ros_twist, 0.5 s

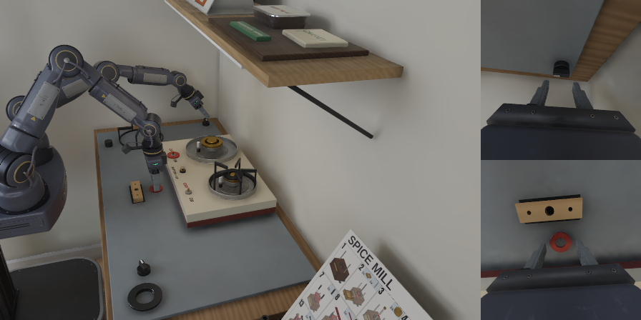R 483 -131 42, 0 0 -100, 1 100 0, 60. L 803 361 72, 58 3 -81, -5 100 0, 47. Base. Camera 335 -1343 827, 31 81 -50, 94 -34 4

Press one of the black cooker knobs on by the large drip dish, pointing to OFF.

right_twist: {linear: {x: 0.001, y: -0.002, z: -0.029}, angular: {x: 0.00, y: 0.00, z: 0.00}}
right_gripper: {position: 0.060}
left_twist: {linear: {x: 0.000, y: 0.000, z: 0.000}, angular: {x: 0.00, y: 0.00, z: 0.00}}
left_gripper: {position: 0.047}
cmd_vel: {linear: {x: 0.000, y: 0.000}, angular: {z: 0.000}}
